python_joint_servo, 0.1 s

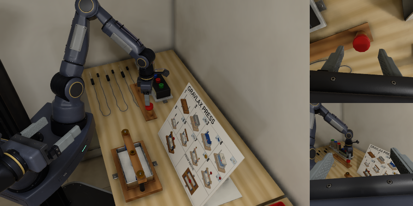R joints -16 -6 -33 102 62 94 66, 357 -174 497, 14 99 -7, 97 -13 19, 110. L joints 72 20 52 115 -44 54 20, 345 392 121, -1 -1 -100, 27 -96 0, 66. Torso joints 579. Base. Camera 774 -526 993, -30 68 -67, 93 36 -5
right.servo_j([-0.277, -0.098, -0.580, 1.788, 1.085, 1.641, 1.146])
right.gripper.move(0.110)
left.servo_j([1.255, 0.346, 0.904, 2.002, -0.762, 0.934, 0.343])
left.gripper.move(0.066)
torso.move(0.579)
base.move(0.000, 0.000, 0.000)

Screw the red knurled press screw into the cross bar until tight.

left.servo_j([1.215, 0.412, 0.839, 2.026, -0.856, 0.867, 0.410])
